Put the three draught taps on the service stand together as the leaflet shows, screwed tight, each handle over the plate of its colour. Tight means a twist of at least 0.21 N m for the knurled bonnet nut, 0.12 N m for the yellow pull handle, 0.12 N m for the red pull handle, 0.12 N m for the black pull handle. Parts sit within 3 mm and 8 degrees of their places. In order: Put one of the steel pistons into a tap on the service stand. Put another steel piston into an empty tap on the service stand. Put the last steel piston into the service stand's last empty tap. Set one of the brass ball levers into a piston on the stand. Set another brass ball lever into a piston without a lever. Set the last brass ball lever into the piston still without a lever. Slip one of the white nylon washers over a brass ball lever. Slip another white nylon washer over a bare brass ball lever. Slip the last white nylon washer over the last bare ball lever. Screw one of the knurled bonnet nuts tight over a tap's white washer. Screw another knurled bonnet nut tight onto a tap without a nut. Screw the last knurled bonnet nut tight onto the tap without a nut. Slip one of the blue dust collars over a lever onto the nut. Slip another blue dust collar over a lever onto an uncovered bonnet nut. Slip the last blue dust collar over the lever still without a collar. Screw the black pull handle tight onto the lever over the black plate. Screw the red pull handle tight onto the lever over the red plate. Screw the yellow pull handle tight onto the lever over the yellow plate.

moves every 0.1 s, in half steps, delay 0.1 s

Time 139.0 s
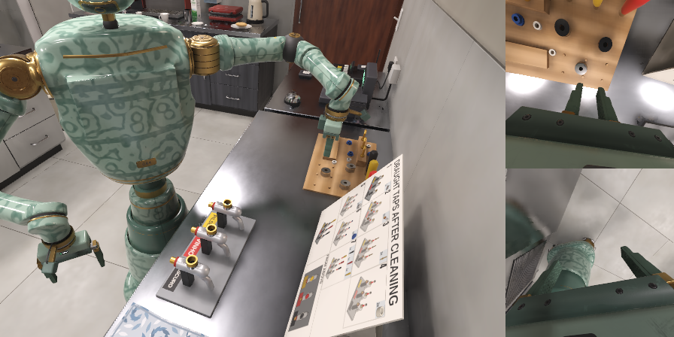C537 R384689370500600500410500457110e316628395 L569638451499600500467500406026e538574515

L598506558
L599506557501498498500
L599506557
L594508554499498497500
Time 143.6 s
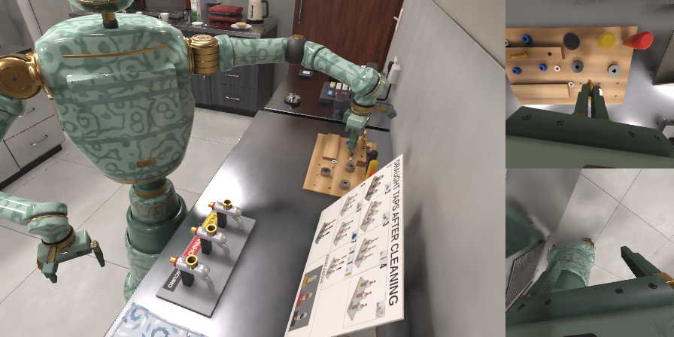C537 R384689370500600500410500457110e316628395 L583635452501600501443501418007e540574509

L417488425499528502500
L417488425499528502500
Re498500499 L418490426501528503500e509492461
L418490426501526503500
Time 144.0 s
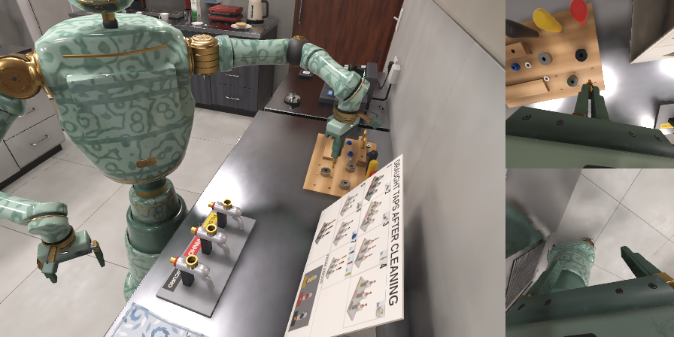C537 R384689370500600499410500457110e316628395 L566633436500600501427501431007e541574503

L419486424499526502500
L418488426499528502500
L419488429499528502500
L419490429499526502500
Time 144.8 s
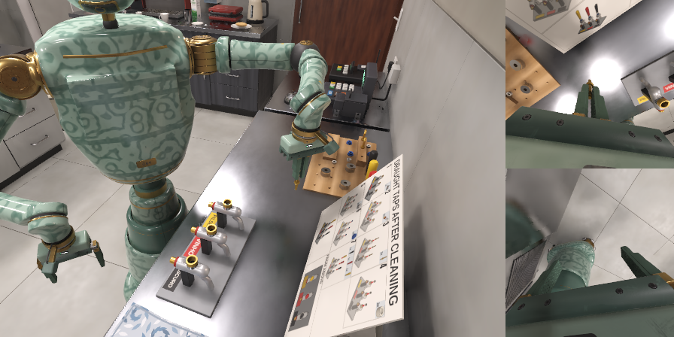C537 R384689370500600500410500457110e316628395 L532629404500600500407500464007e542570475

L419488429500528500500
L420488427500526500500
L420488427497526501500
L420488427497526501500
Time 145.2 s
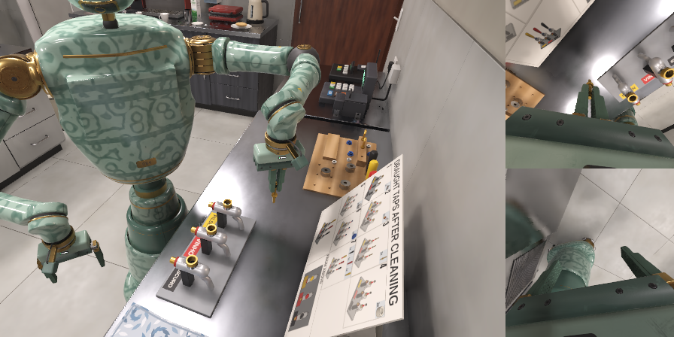C537 R384689370500600500410500457110e316628395 L515626388500600500401500484007e537569456

L419488429497528501500
L419488429500528500500
L420488427500526500500
L420488427498526499500
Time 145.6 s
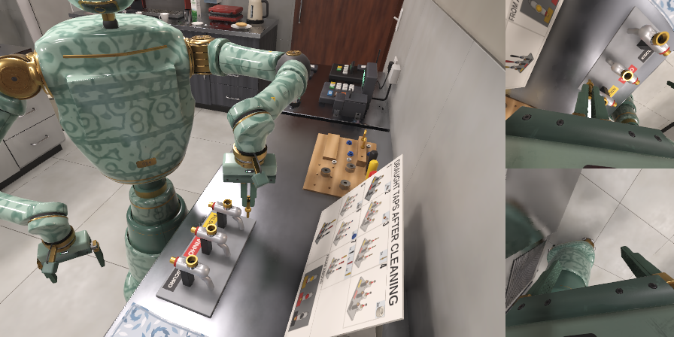C537 R384689370500600499410500457110e316628395 L498624372500600501400500504007e526568438

L420488427497526501500
L420488427497526501500
L422490428497526501500
L428494434498526499500
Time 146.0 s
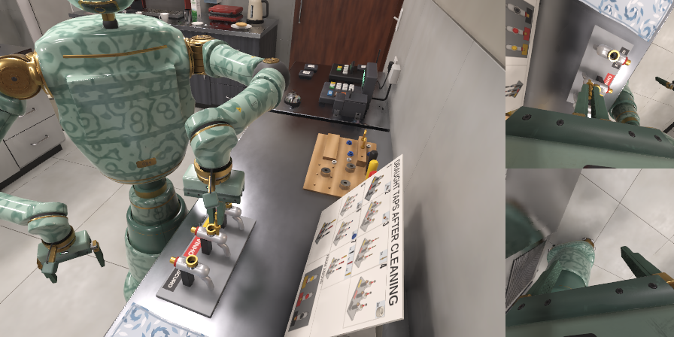C537 R384689370500600499410500457110e316628395 L484622358499600501402499521007e514568426

L439498443498522499500
L458508461496514500500
L479518481496506500500
L495514492
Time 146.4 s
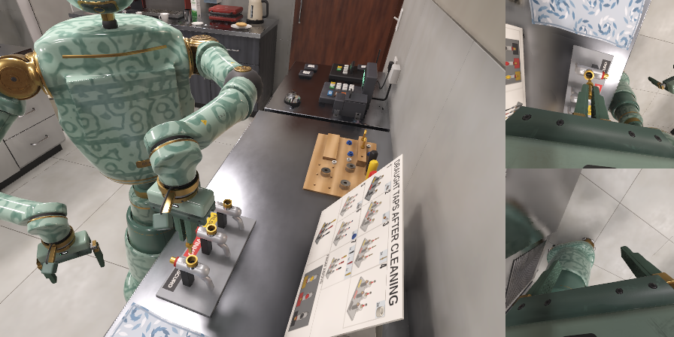C537 R384689370500600500410500457110e316628395 L472623347500600500406500534007e498569415

L501504498500500500500
hold
hold
L503510502500502500500
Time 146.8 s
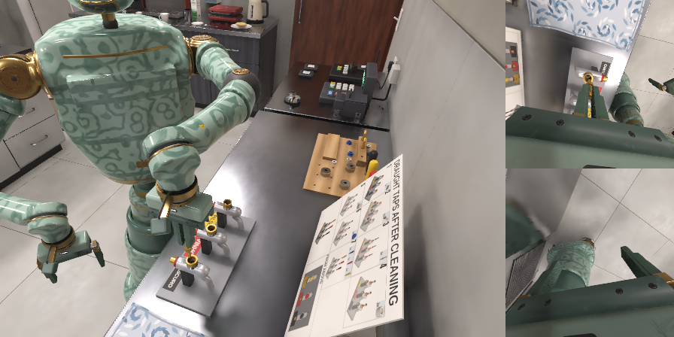C537 R384689370500600500410500457110e316628395 L472624347500600500406500534007e497571415

L506522501
L504530500
L502532501
L500528500
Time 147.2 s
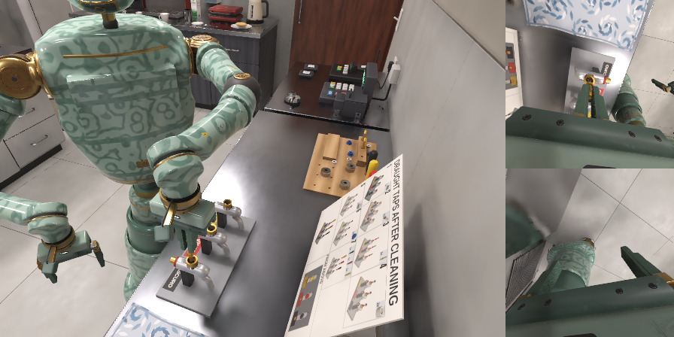C537 R384689370500600500410500457110e316628395 L473630347500600500406500535007e497574415

L500524500
L500518500
L499516502501504498500
L499510502500528500500
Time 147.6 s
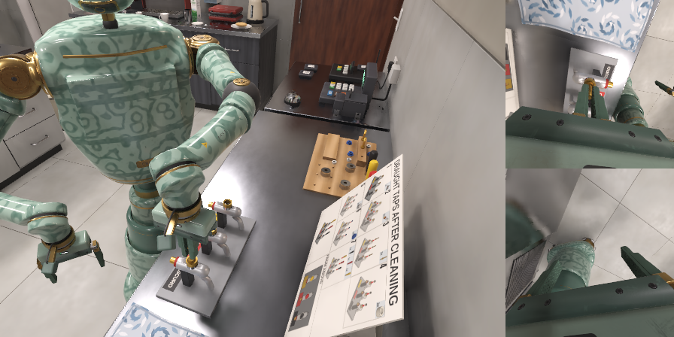C537 R384689370500600500410500457110e316628395 L473634347500600500406500535007e497576415

L499504502500546500500
L501500503500510500500
L500500500500466500500
L500500500500464500500
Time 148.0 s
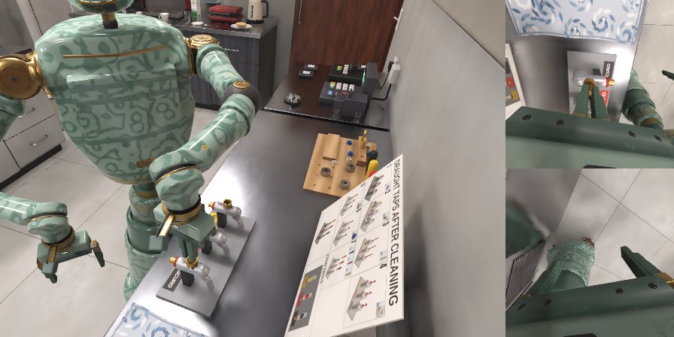C537 R384689370500600500410500457110e316628395 L472635347500600500411500546007e497578415

hold
hold
hold
L501500503500500500515
hold
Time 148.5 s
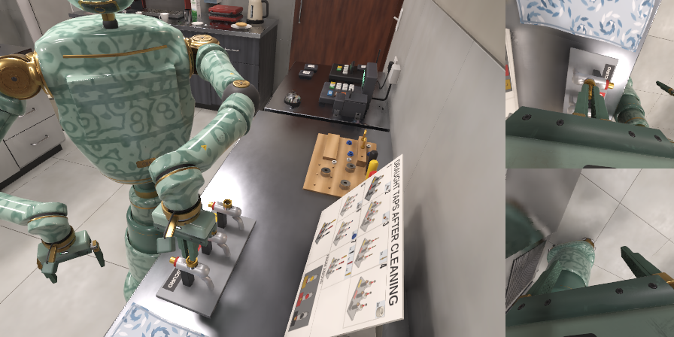C537 R384689370500600500410500457110e316628395 L472635347500600500406500535007e496577415

hold
L500498500
L500488500
L499470502
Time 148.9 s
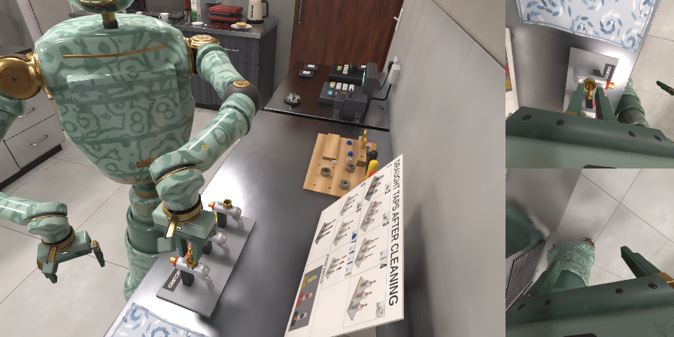C537 R384689370500600500410500457110e316628395 L473635347500600500406500535022e497577415

L505446508500498500500
L516422516500494500500
L535420535501488498500
L555442556501482498500e570454542
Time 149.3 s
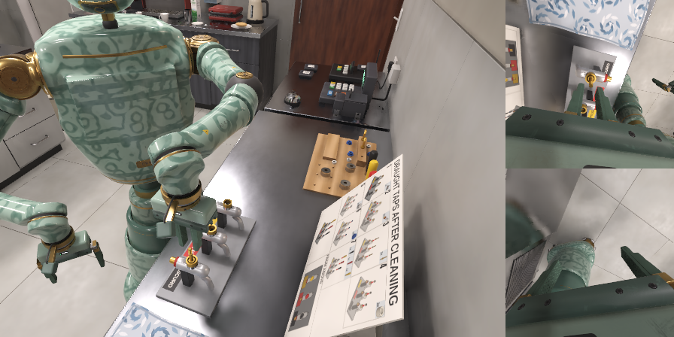C537 R384689370500600500410500457110e316628395 L474625348500600500406500533022e499571416

L570470570499478497504e586468558
L578496577499476497500e587480568
L579510578501474498500e581494571
L578514579501474498500
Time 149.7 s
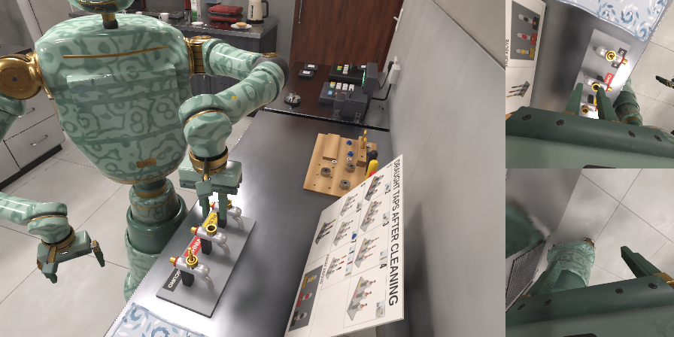C537 R384689370500600500410500457110e316628395 L489618364503600498401503517026e520564432

L578514579499474497500
L580514580499474497500
L580516580501474498500
L578516579501474498500
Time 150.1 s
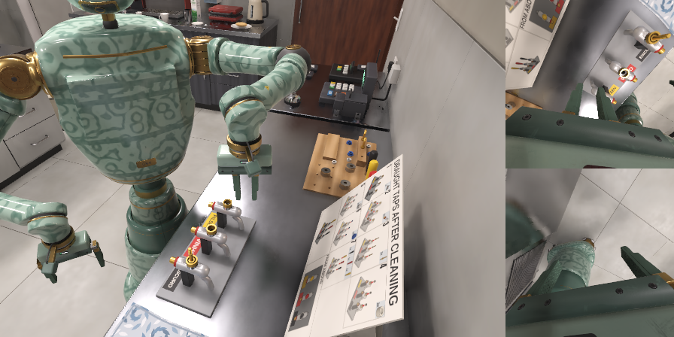C537 R384689370500600500410500457110e316628395 L506620380505600498400505498026e534565450

L579514578499474497500
L579514578499474497500
L578516579499476497500
L578516579499476497500
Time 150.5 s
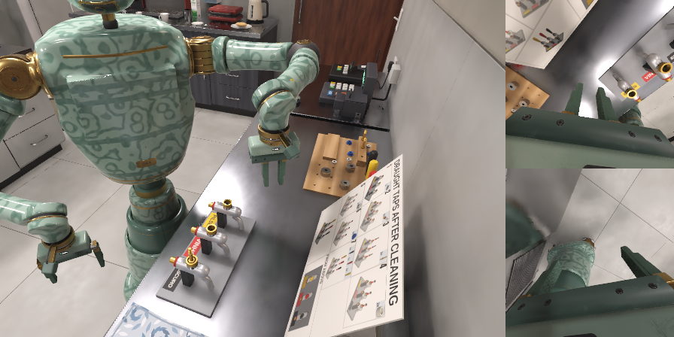C537 R384689370500600500410500457110e316628395 L522623397507600497402506479026e541567469

L578514579499474497500
L578514579498474496500
L577514578498474496500
L578514577497476498500
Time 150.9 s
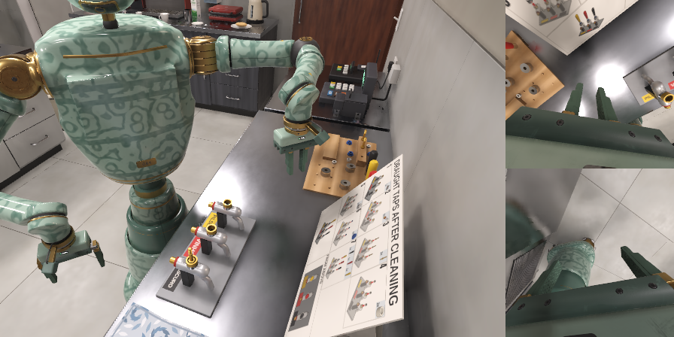C537 R384689370500600500410500457110e316628395 L537626411509600497407507463026e543569484

L578514577497476498500
L578514577497474498500
L578514577498474496500
L578512577498476496500
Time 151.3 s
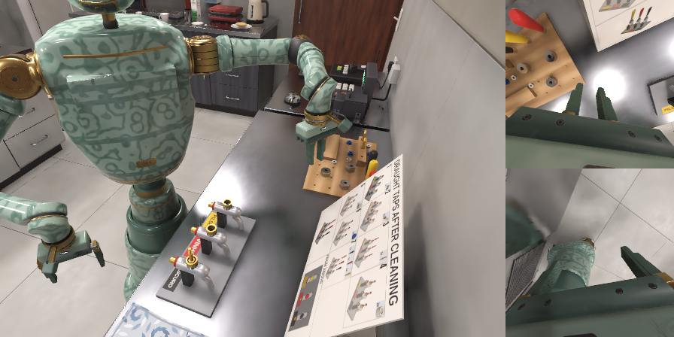C537 R384689370500600500410500457110e316628395 L555630430511599496417507445026e541573505

L577512578497476498500
L577514578497474498500
L578514577495474497500
L578514577495476497500
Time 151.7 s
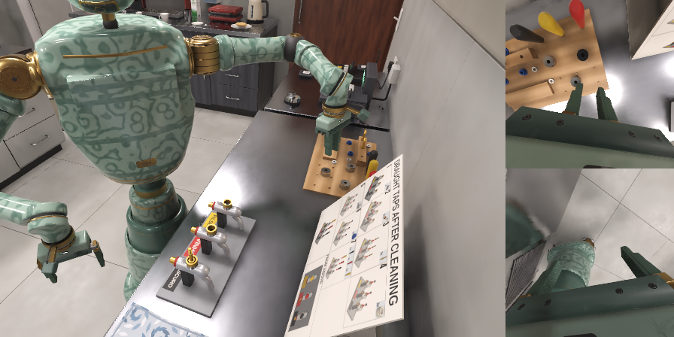C537 R384689370500600500410500457110e316628395 L569632445513599496427507432026e538574515

L576512576495476497500
L576512576497474498500
L578512577498474496500e491506518
L578512577496476495500e493508512
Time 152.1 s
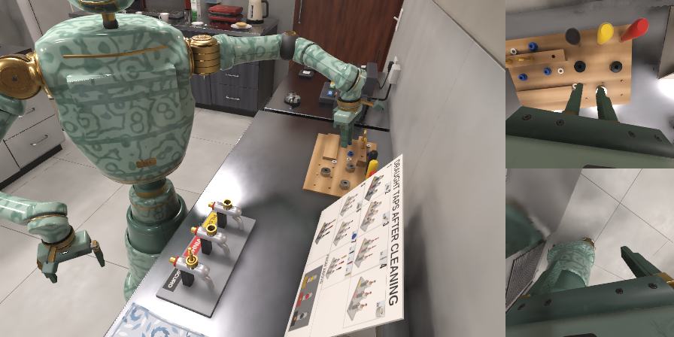C537 R384689370500600500410500457110e316629395 L588636463515599495443505418026e534574522

Re499502497 L576514576495476497500e496506507
L578512577495476497500
L573514574495476497500
L566516565495478497500
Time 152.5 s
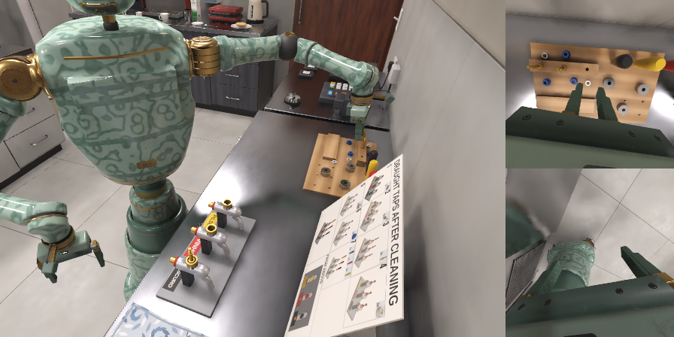C537 R384689370500600499410500457110e316629394 L602638478518598494456503410026e534575523

L550520549497484498500
L530524527499490497500
L513520510499496497500
L503510502
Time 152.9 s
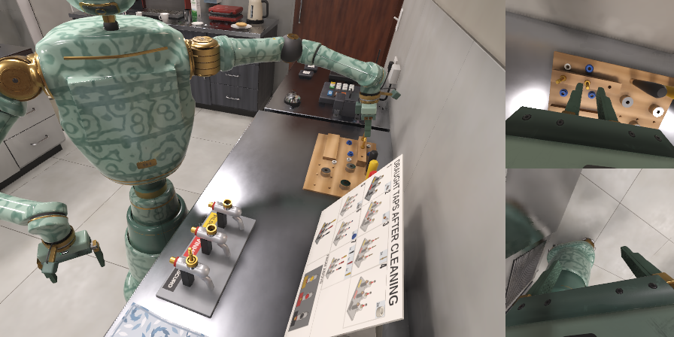C537 R384689370500600499410500457110e316629394 L613643489519598494468501405026e536576519

hold
hold
hold
hold
hold
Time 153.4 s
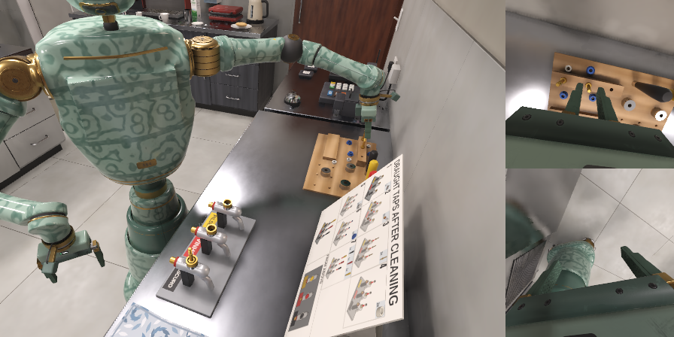C537 R384689370500600499410500457110e316629394 L613644489520598494468501405026e536576518

L499498497
hold
hold
hold
L497510501
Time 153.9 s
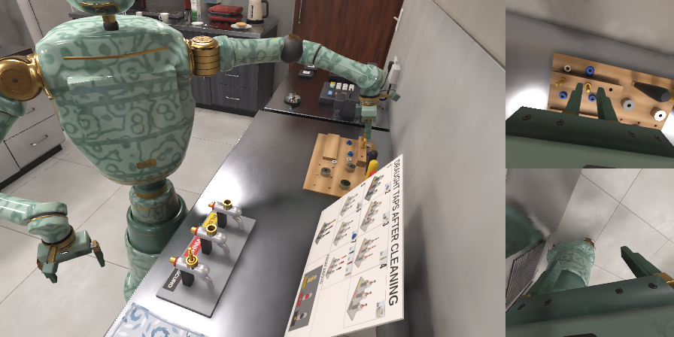C537 R384689370500600500410500457110e316629394 L613644489520598494468501405026e536576518

L496522502
L498530503502500501500
L498530503
L499524502
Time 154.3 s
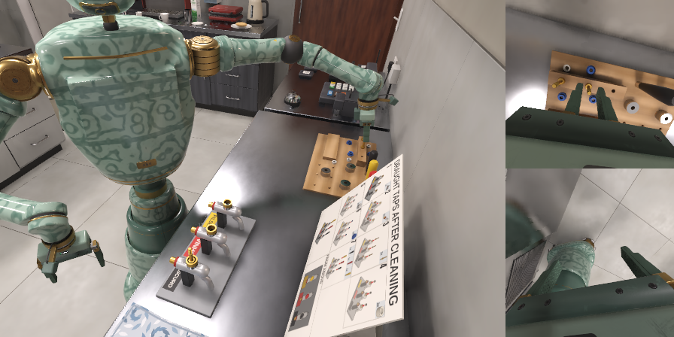C537 R384689370500600500410500457110e316629394 L613650489519598495468501405026e537576517

L499518502
hold
hold
hold
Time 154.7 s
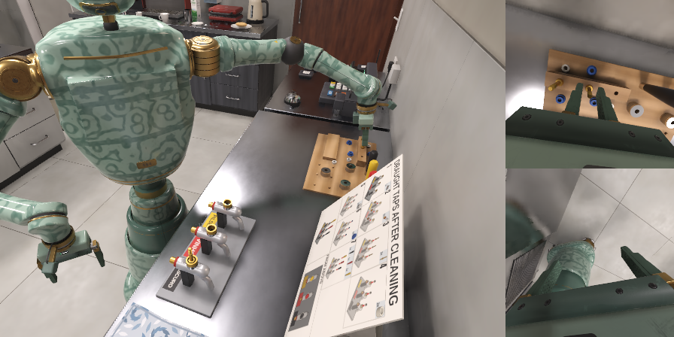C537 R384689370500600499410500457110e316629394 L613652489519598495468501405026e537577516

L500500500500500500474
hold
hold
hold
L499494502
